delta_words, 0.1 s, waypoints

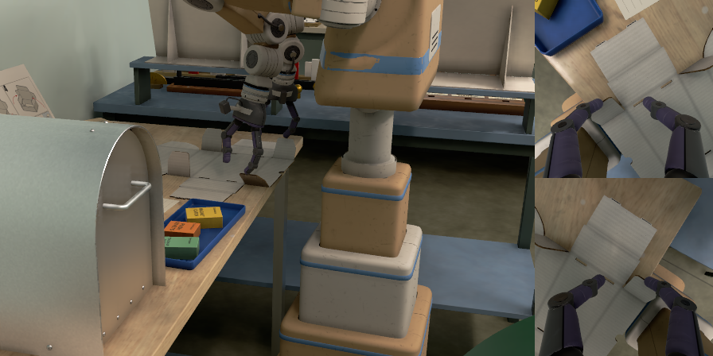R 22 518 1830, -14 97 20, 97 10 23, 57, tips 0 -36 146, 0 38 146. L -60 518 1577, -24 97 -9, -66 -9 75, 58, tips 0 36 146, 0 -39 146. Base. Camera 580, 1 33 94, 100 -2 0

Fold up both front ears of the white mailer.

R left 4 up 8 near 10 tipnear 4 cw 5 close 17t500500500i500488498 L right 3 up 8 away 11 tipaway 3 ccw 5 tipright 2 close 18t500500500i500514498
